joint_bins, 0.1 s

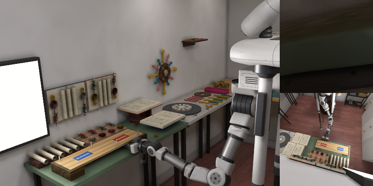R joints -86 28 82 101 -33 -21 4, 864 161 18, 99 -6 -14, 6 100 0, 24. Torso joints 549. Base. Camera -254 1291 723, 64 -73 -25, -76 -65 -5

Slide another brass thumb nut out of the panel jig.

111 126 140 137 126 125 132 0 128 128 128 128
